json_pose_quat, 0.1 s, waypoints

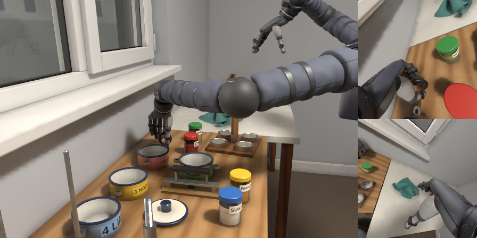R 431 -89 332, 0 0 -100, 100 0 0, 96, tips 15 -12 123, 21 106 124, 4 106 125, -13 107 122, -28 104 102. L 635 328 41, 0 1 -100, -80 60 0, 46, tips 15 -16 124, 21 -77 125, 4 -77 125, -13 -78 122, -28 -80 109. Camera -39 1083 413, 60 -75 -28, -78 -62 -3
{"right": {"position": [0.431, -0.089, 0.332], "rotation": [0.000, 0.707, 0.707, 0.000], "gripper": 0.096, "thumb": [0.015, -0.012, 0.123], "index": [0.021, 0.106, 0.124], "middle": [0.004, 0.106, 0.125], "ring": [-0.013, 0.107, 0.122], "little": [-0.028, 0.104, 0.102]}, "left": {"position": [0.635, 0.328, 0.041], "rotation": [0.002, -0.446, 0.895, 0.003], "gripper": 0.046, "thumb": [0.015, -0.016, 0.124], "index": [0.021, -0.077, 0.125], "middle": [0.004, -0.077, 0.125], "ring": [-0.013, -0.078, 0.122], "little": [-0.028, -0.080, 0.109]}}

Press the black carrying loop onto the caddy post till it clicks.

{"right": {"position": [0.431, -0.088, 0.332]}, "left": {"position": [0.635, 0.328, 0.030], "rotation": [-0.003, -0.446, 0.895, -0.001], "gripper": 0.047, "index": [0.020, -0.077, 0.125], "little": [-0.028, -0.079, 0.109]}}
